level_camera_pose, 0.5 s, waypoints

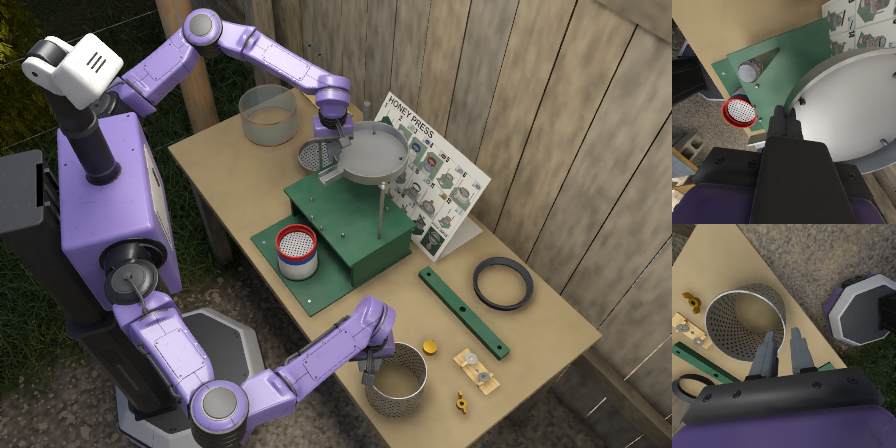R 57 1211 509, 0 100 0, -100 0 -10, 22. L -21 1097 1032, -1 100 1, 99 1 13, 5. Base. Camera 1394, -1 80 59, 100 1 0
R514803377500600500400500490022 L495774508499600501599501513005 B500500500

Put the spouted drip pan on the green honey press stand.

L482798494500600500599500513000
